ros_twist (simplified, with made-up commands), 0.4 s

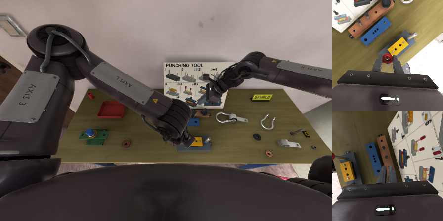R 507 -192 153, 9 42 -91, 98 -20 0, 7. L 311 -85 150, 28 -28 -92, -71 -70 0, 28. Base. Head 0 57. Camera 126 -2 652, 54 0 -84, 0 -100 0

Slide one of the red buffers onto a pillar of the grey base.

right_twist: {linear: {x: 0.000, y: 0.000, z: 0.000}, angular: {x: 0.00, y: 0.00, z: 0.00}}
right_gripper: {position: 0.008}
left_twist: {linear: {x: 0.001, y: 0.000, z: -0.047}, angular: {x: 0.00, y: 0.00, z: 0.00}}
left_gripper: {position: 0.000}
cmd_vel: {linear: {x: 0.000, y: 0.000}, angular: {z: 0.000}}
head: {pan: 0.00, tilt: 0.00}
